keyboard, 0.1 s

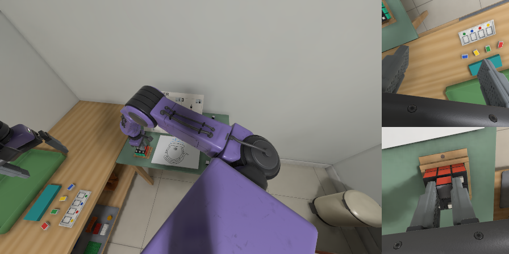R -296 699 386, 0 100 0, -14 0 -99, 20. L -456 377 160, 0 100 0, -64 0 -77, 94. Base. Head -50 52. Camera 1530, 0 79 61, 100 0 0

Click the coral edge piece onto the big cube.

R> a1 f1 x20
